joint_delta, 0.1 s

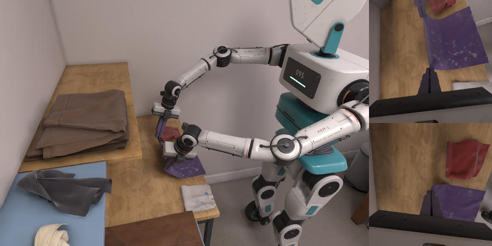R joints 89 21 -117 50 -79 51 116, 684 -214 858, 30 5 -95, -95 -5 -31, 2. L joints 65 7 -64 46 -113 60 -60, 673 13 856, 31 -38 -87, -95 -5 -31, 2. Torso joints 402. Base. Camera 764 756 1575, -18 -81 -55, -98 20 3

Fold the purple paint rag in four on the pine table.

R522533479580470480554498 L486531489579480508551498 B500500500
